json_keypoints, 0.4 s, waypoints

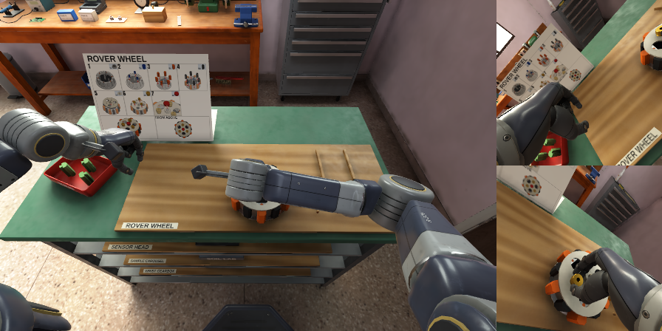R 451 5 95, 0 1 -100, 99 -17 0, 19, tips 15 29 124, 23 62 125, 6 63 125, -10 41 57, -22 42 51. L 474 298 173, 0 0 -100, -96 26 0, 17, tips 15 -25 124, 15 -69 126, 6 -43 74, -10 -40 66, -21 -39 59. Base. Head 0 52. Camera 109 3 637, 61 0 -79, 0 -100 0
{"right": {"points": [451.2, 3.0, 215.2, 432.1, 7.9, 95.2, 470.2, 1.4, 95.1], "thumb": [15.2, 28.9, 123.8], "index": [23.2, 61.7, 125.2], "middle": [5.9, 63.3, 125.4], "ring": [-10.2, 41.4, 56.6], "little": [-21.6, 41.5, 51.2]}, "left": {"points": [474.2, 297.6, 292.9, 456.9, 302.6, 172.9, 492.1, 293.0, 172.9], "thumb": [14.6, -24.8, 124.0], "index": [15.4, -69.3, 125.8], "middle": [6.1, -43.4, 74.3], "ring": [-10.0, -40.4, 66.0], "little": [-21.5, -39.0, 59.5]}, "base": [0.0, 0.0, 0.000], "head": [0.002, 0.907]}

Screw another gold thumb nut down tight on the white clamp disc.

{"right": {"points": [450.5, 2.1, 215.9, 430.7, 8.6, 96.0, 470.3, -4.3, 95.9], "thumb": [15.7, 27.2, 124.0], "index": [23.1, 64.8, 125.1], "middle": [5.9, 66.1, 125.6], "ring": [-10.1, 41.5, 56.5], "little": [-21.0, 40.7, 51.6]}, "left": {"points": [474.1, 297.3, 293.0, 456.7, 302.4, 173.0, 492.1, 292.8, 173.1], "thumb": [14.5, -24.9, 124.0], "index": [15.3, -69.0, 125.7], "middle": [6.0, -43.5, 74.6], "ring": [-10.1, -40.5, 66.0], "little": [-21.3, -39.1, 60.0]}, "base": [-0.1, -0.1, 0.000], "head": [0.003, 0.907]}
